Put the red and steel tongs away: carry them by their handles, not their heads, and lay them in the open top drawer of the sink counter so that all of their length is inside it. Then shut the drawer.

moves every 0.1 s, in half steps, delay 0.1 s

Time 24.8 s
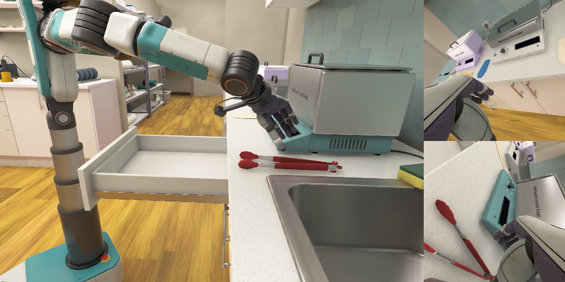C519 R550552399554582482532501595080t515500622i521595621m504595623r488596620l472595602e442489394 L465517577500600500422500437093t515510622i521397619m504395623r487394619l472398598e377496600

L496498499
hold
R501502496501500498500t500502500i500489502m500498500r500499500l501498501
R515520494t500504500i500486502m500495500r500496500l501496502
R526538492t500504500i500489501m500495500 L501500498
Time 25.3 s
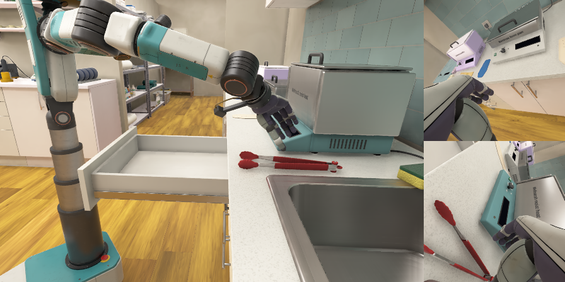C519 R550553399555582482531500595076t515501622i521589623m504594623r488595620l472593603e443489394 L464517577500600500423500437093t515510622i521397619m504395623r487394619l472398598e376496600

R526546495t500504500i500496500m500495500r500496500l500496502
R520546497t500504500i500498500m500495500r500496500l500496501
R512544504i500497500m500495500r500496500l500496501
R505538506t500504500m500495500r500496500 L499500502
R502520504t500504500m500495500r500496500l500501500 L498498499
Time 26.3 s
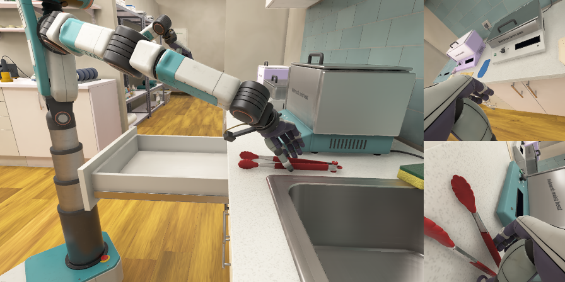C519 R556567399555582482531500595049t515513622i521575623m504578623r488582620l472586605e453501407 L464517577500600500422500437093t515510622i521397619m504395623r487394619l472398598e376496600

R498498499t500503500i500493500m500495500r500495500l500497501
Rt500503500i500498500m500495500r500495500l500499500
Rt500503500m500495500r500495500l500498500
Rt500504500m500495500r500494500l500496501
Rt500501500i500494500m500499500r500493500l500495501
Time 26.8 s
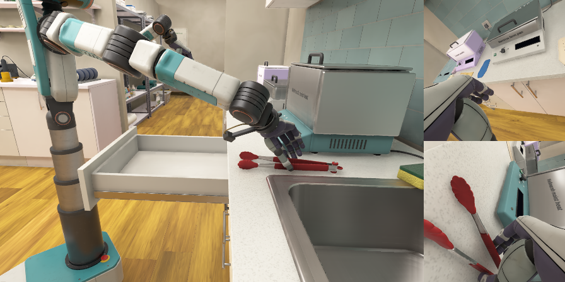C519 R555567399555582482531500595040t515517622i521571623m504571623r488574620l472582606e452501406 L464517577500600500422500437093t515510622i521397619m504395623r487394619l472398598e376496600

Rt501516496i500486498m500496498r500492500l500493501
Rt503531490i499480495m500492497r500492500l500492501
Rt504538485i499478493m500490496l500490501
Rt502526489i499481493l501491500
Rt500516494i499478492m500490497r500496500l501491500
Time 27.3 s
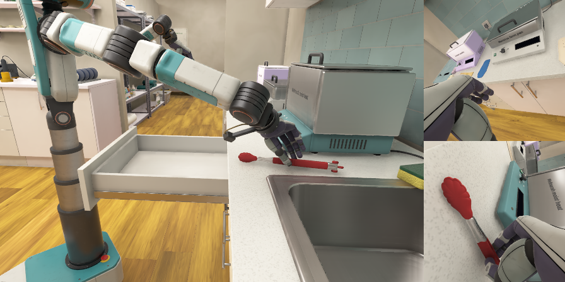C519 R556567399555582482531500595007t517539616i521559621m504564621r488563620l472570608e452501406 L464517577500600500422500437093t515510622i521397619m504395623r487394619l472398598e376496600

Rt500514495m500489498r500494500l500492500
R500498500t500516493i498477491m501489497r500494500l500493500
Rt501521491i497477491m501489497r500494500l500493499
Rt501525489i497477490m501488497r500494500l500493499
R497498498t501527487i496477489m500487496r500494500l500494499
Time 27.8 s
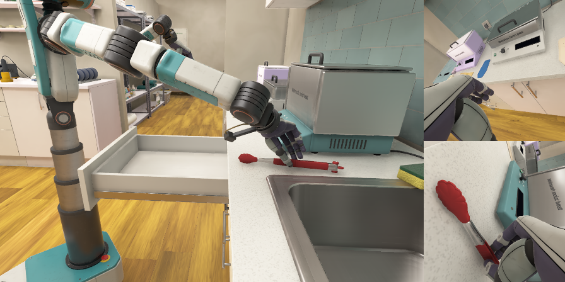C519 R556567399555582482531500595006t517535619i522555621m505559621r488555620l472557607e453501407 L464517577500600500422500437093t515510622i521397619m504395623r487394619l472398598e377496600

R495498496
L497498498
R500498503t502529485i497479490 L498500503
R501500506 L501500506
R500498503
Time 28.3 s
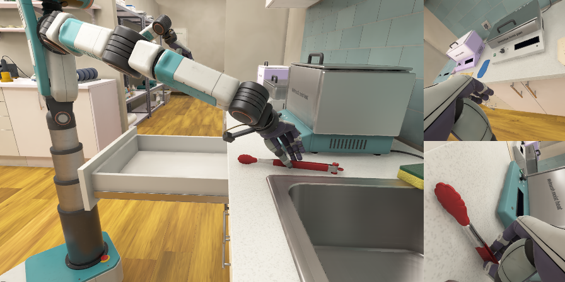C519 R555567398555582482531500595006t516535620i522554621m504558622r488550620l472552607e452501406 L464517576500600500422500437093t515510622i521397619m504395623r487394619l472398598e377496600

hold
R498498499500502500500m501488494
R498500496
R498498496 L500500500
R498494499
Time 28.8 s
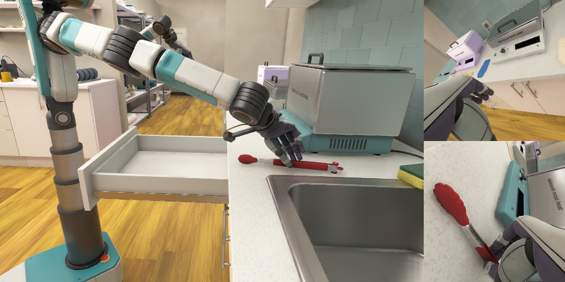C519 R556567399555582482532500595006t516535620i522554621m505558622r488550620l472552607e452501406 L464517576500600500422500437093t515510622i521397619m504395623r487394619l472398598e377496600

R499480502
R499464502
R493454502i497480491m499487493
R487450508
R479452514
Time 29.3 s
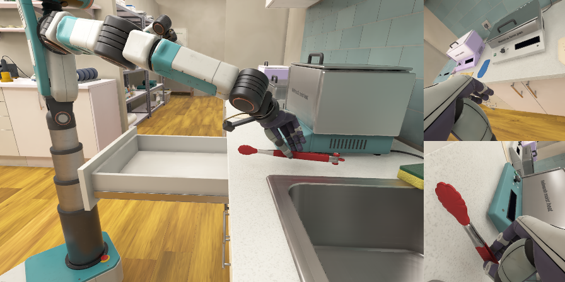C519 R555560399555582482532500595006t516535620i522555621m504557622r488550620l472552607e450496402 L464517577500600500422500437093t515510622i521397619m504395623r487394619l472398598e376496600

R477458518
R483474512
Rt502528486m502487493
L501500498
hold
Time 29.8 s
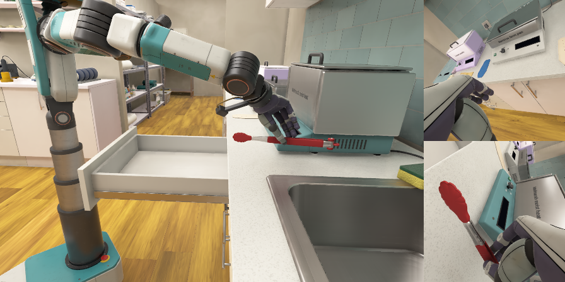C519 R551552402555582482532500595006t517535620i522555621m503557622r488550620l472552607e443489395 L464517577500600500422500437093t515510622i521397619m504395623r487394619l472398598e376496600

R498498499
hold
R486498509t501528487m501486493
R462498527
R438496543e452450464
R418496556t500528486m502486492e446442462
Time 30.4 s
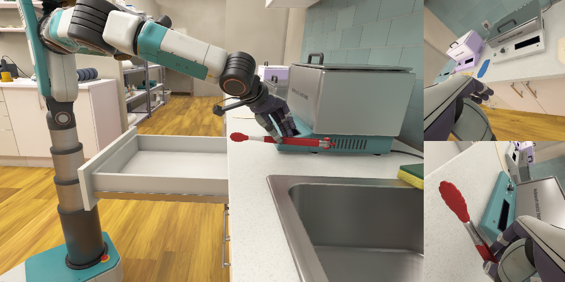C519 R548553404555582482532500595006t517535620i522555621m503556622r488550620l472552607e440487392 L464517576500600500422500437093t515510622i521397619m504395623r487394619l472398598e377496600

R412496564e445450466
R410496567
R410498567m504486492
R410498567
R410498567m504485491
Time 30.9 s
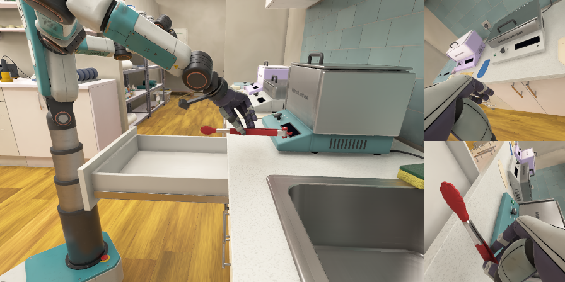C519 R524552421555581481532500595005t517535620i522555621m501555621r488550620l472552607e426471384 L464517576500600500422500437093t515510622i521397619m504395623r487394619l472398598e377496600

R411498566
R411498566
R411498566t499529486i498480491m500486492
R411498566
R411498566m498488493e517452540
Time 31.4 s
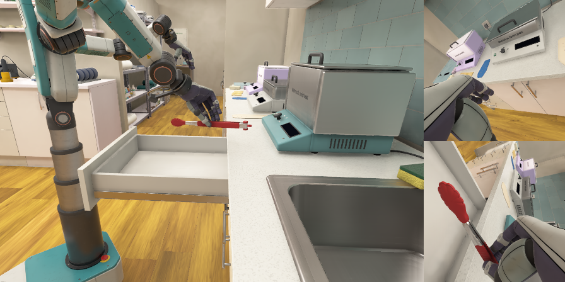C519 R499552439555582482532500595005t517535621i521554621m507555621r488550620l472552607e425450391 L464517576500600500422500437093t515510622i521397619m504395623r487394619l472398598e377496600

R414506565t500530485i498482492m496489494e523474532
R416520562e534500525
R429546552t502530485i498483493m499486492e549538512
R450576537e556582495
R470596520e550614483
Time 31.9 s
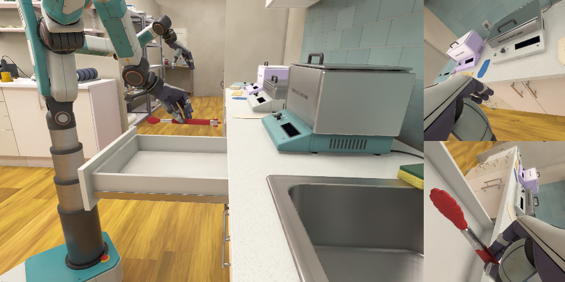C519 R476557456555582482532500595006t513534621i523553621m505556621r488550620l472552607e434447399 L464517577500600500422500437093t515510622i521397619m504395623r487394619l472398598e377496600

R487606508t504530484i498485493m503485491e535624476
R496606502
R499604502
R500592500
R498578499t503529486i500481492
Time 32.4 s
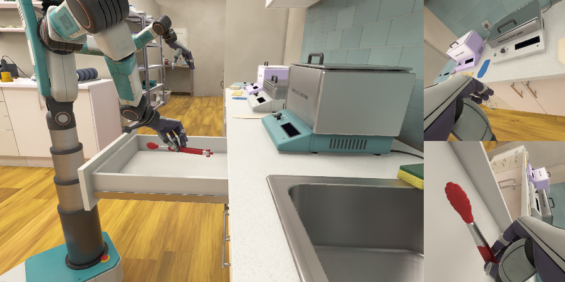C519 R473585459555582482532500595005t514535620i519555621m502555621r488549619l472552607e443480394 L464517576500600500422500437093t515510622i521397619m504395623r487394619l472398598e377496600

R498558499r500498499
R497542500
R499528502
R500522500t502530485i497483493
R498512499
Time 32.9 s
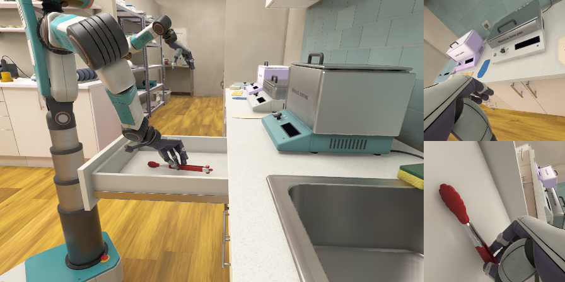C519 R473601459555582482532500595005t515534621i523554621m503554620r488549619l472552607e441496393 L464517576500600500422500437093t515510622i521397619m504395623r487394619l472398598e377496600

R498504499
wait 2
Rt503522490i501488495m502490494
R500496500t501507498i500497499m501497499
Rt500499500i499500500m500501500
Ri499500500r500501500l500501500
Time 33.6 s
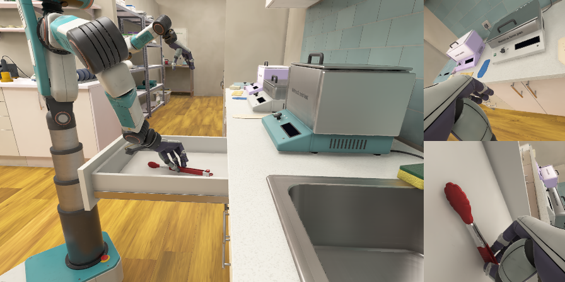C519 R473603458554582482532500595006t514533621i521554621m502555620r488548618l472552607e441498393 L464517576500600500422500437093t515510622i521397619m504395623r487394619l472398598e377496600

Rt499500499i499500500m500501499r500502500l500502500
Rt500503499m500500499
Rt500502498i499500500m500502499r500504500l500504501
Rt500500499i500507501m500507501r500509500l500508501
R498496499t501498499i501512501m500513501r500514501l500513501
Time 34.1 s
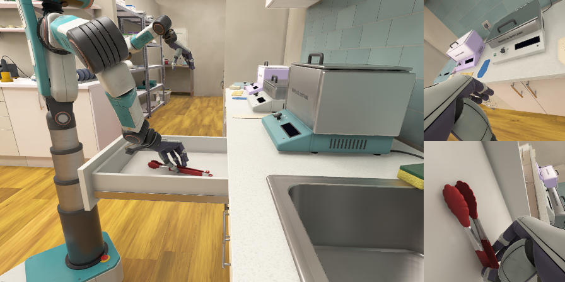C519 R473602458555582482532500595018t514526622i518559622m502559621r488550618l472555607e441497393 L464517576500600500422500437093t515510622i521397619m504395623r487394619l472398598e377496600

Rt501496499i502514500m502515501r500521501l500516500
Rt501494499i502516498m502518500r500514501l499513500
Rt502492499i503516497r500514500l500513499
Rt502488499i502512498m501509500r500512500l501513498
Rt500490501i500506501m500507501r500514500
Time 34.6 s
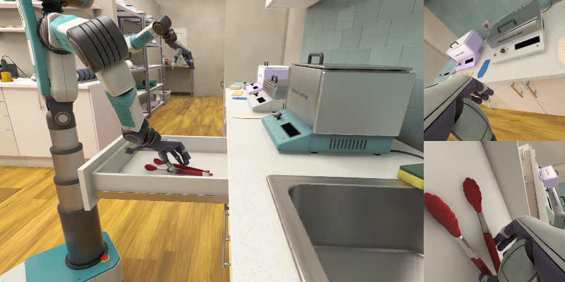C519 R472602458555582482532500595051t515516621i521582622m504582622r488573620l471576608e441497393 L464517576500600500422500437093t515510622i521397619m504395623r487394619l472398598e377496600

R500498500t500491501m500508501r500514500l501509498
R500476500t499492501i499505500m500510501r500513500l500508497
R500448500t500491500i500509498m500511500r500510500l500508497
R496422489502502501500t500490500i500511497m500511500r500511500l500508497
R491404476503504502500t500490500i500510497m500509500r500511500l500508496
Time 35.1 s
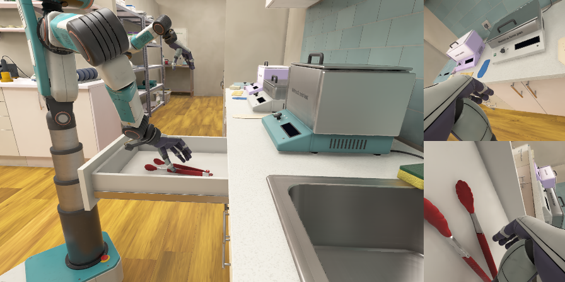C519 R473597458555582482532500595079t515500622i521593622m504596623r488595620l473591603e442491393 L464517576500600500422500437093t515510622i521397619m504395623r487394619l472398598e377496600

R480400463506506502500l499507496
R472408454506508502500t500496500l499506497
R455426444508508503500e472392514
R438448436508508503500
R423472432506508502500
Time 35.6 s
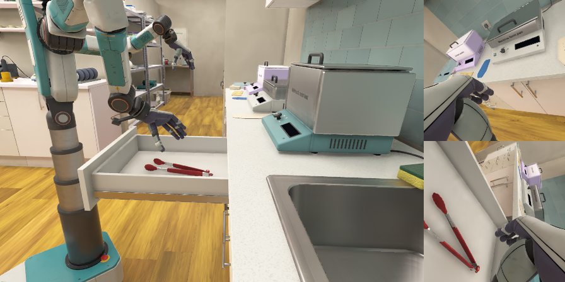C519 R466572448552584483537496593093t515490622i521603619m504605623r488606620l472601598e440458398 L464517577500600500422500437093t515510622i521397619m504395623r487394619l472398598e377496600

R416492432506506502500
R414500431506506502500
R413502430506506502500
R412502431508506503500
R412502431506506505500
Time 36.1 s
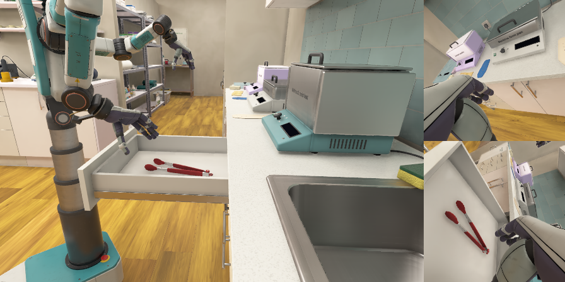C519 R443568429549586486543490590093t515490622i521603619m504605623r488606620l472602598e437454398 L464517576500600500422500437093t515510622i521397619m504395623r487394619l472398598e377496600

R414502431505506504500
R414500431505506504500
R413500432506508502500
R413502432506508502500
R413502432505506504500
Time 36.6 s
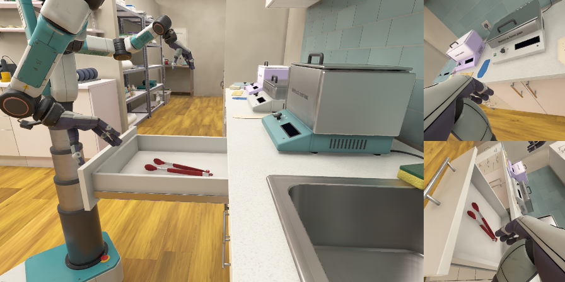C519 R420568410546588489549486586093t515490622i521603619m504605623r488606620l472602598e438467393 L464517576500600500422500437093t515510622i521397619m504395623r487394619l472398598e377496600

R413502432503506502500
R414504435506506502500
R413510440506506502500
R424534468508510503500e452594477
R440562507509514504500e446576479
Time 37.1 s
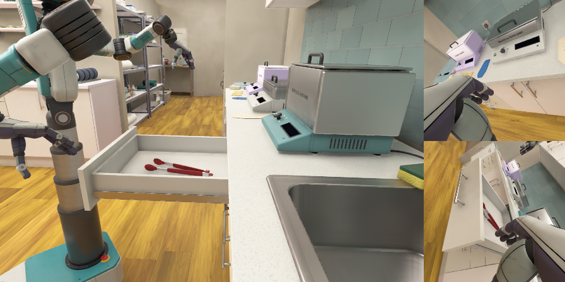C519 R396569392544590492554481582093t515490622i521603619m504605623r488606620l472602598e433494387 L464517576500600500422500437093t515510622i521397619m504395623r487394619l472398598e377496600

R458580539509514504500
R483584562509510504500
R497582570509510504500
R498580573509510504500
R496572565509508504500
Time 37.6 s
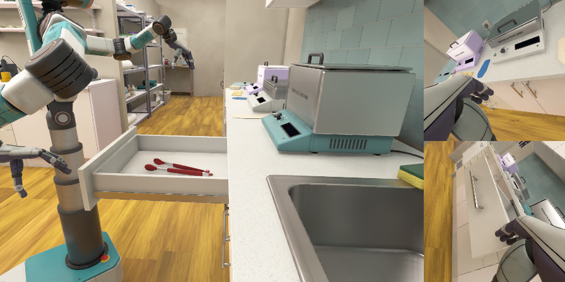C519 R386590403540592496563476574093t515490622i521603619m504605623r488606620l472602598e422512384 L464517576500600500422500437093t515510622i521397619m504395623r487394619l472398598e377496600

R498558553508508503500
R500536533
hold
R499500502
hold
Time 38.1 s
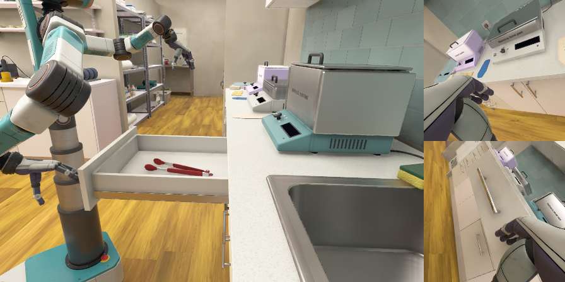C519 R386603415538593498568474569093t515490622i521603619m504605623r488606620l472602598e419521386 L464517576500600500422500437093t515510622i521397619m504395623r487394619l472398598e377496600

hold
R513500500
R528500499
R537500498503502500500
R541498498503504500500
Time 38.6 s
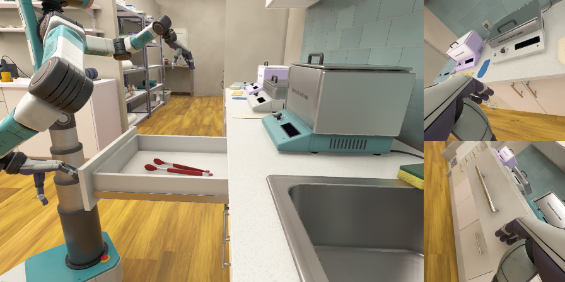C519 R390603415537593499568474569093t515490622i521603619m504605623r488606620l472602598e420519386 L464517576500600500422500437093t515510622i521397619m504395623r487394619l472398598e377496600

R552500501503508500500r500503499
R570502503504512498500r498504498
R589502504507516498500r498504498
R602502507508520496500
R610502507509522494500r497504498
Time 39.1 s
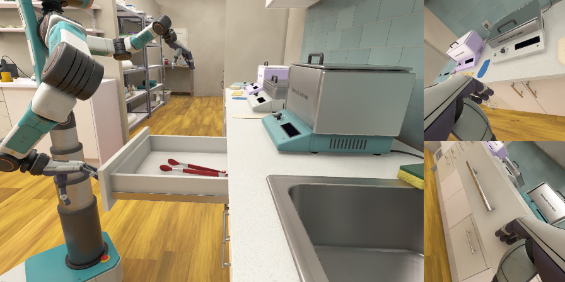C519 R408603416538592499574470560093t515490622i521603619m504605623r489606620l472602598e428512387 L464517576500600500422500437093t515510622i521397619m504395623r487394619l472398598e377496600

R612502507511522496500
R611502506510522497500r498501499
R610502507508522496500r498499500
R608502509508522496500
R610500507510520497500r499498501
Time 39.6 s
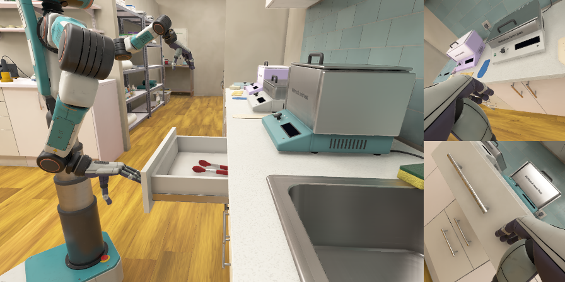C519 R436604418541591499583463542093t515490622i521603619m504605623r487607618l472602598e435502389 L464517576500600500422500437093t515510622i521397619m504395623r487394619l472398598e377496600

R611500506510520497500r500498501
R610502507511520496500
R608502509511520496500r500501500
R610500507508520496500r500502499
R610500507508520496500r500503499
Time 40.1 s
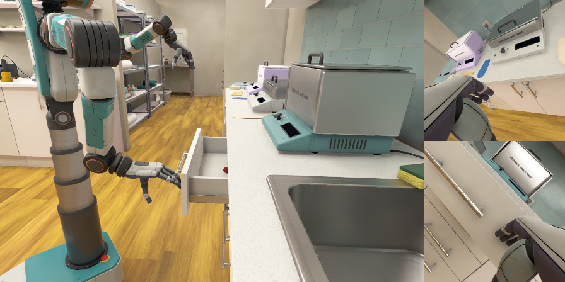C519 R470605420544590499588457520093t515490622i521603619m504605623r487603620l472602598e439497391 L464517576500600500422500437093t515510622i521397619m504395623r487394619l472398598e377496600

R607500508510520497500r500504499
R600500507510518497500
R591498506508516496500r500503499
R579498504505512496500r500501500
R569500502504508498500r500501499
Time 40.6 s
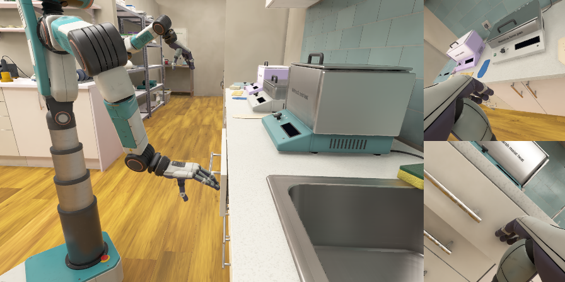C519 R498605422547588499588453501093t515490622i521603619m504605623r487607619l472602598e440500393 L464517576500600500422500437093t515510622i521397619m504395623r487394619l472398598e377496600

R556500499r500499500
R544498498500502500500
R533498500
R523498500
R511500498
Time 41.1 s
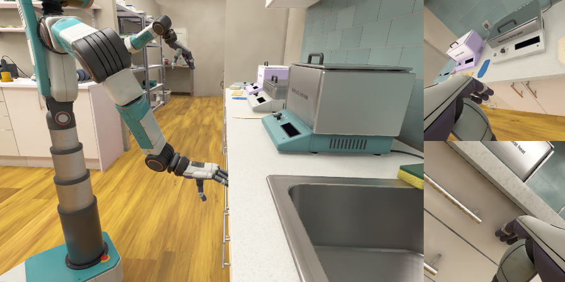C519 R510605422547588499588453497093t515490622i521603619m504605623r487606619l472602598e441503395 L464517576500600500422500437093t515510622i521397619m504395623r487394619l472398598e377496600

hold
Rm500503499
Rm500504499
hold
R480498500m500505499r500503499
R453496502
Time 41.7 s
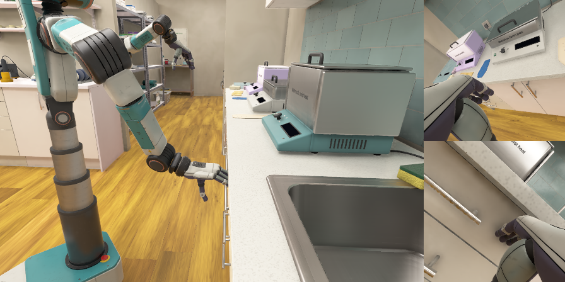C519 R511605422547588498588453497093t515490622i521603619m504604623r487605620l472602598e441503395 L464517576500600500422500437093t515510622i521397619m504395623r487394619l472398598e377496600

R424488501m500501500r500501500
R408476503m500499500r500499500
R413468502m500498500
R429466502r500499500
R459476502
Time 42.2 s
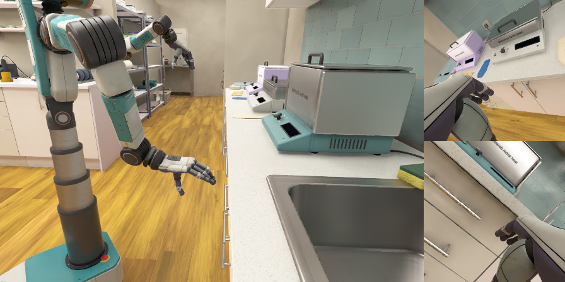C519 R490599423547588498588453497093t515490622i521603619m504605623r487605619l472602598e440496393 L464517576500600500422500437093t515510622i521397619m504395623r487394619l472398598e377496600

R484492501
hold
hold
hold
hold
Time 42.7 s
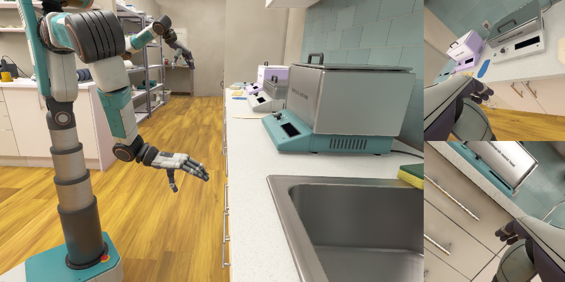C519 R487598423547588499588453497093t515490622i521603619m504605623r487605619l472602598e440493392 L464517576500600500422500437093t515510622i521397619m504395623r487394619l472398598e377496600

hold
hold
hold
hold
hold
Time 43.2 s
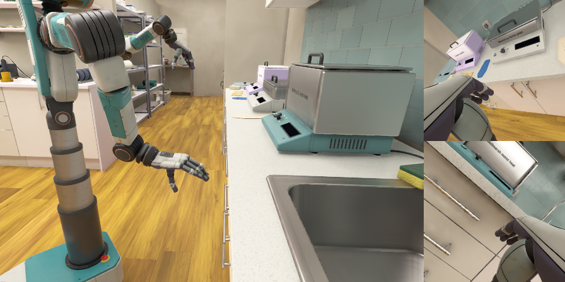C519 R487598423547588499588453497093t515490622i521603619m504605623r487605619l472602598e440493392 L464517576500600500422500437093t515510622i521397619m504395623r487394619l472398598e377496600

done
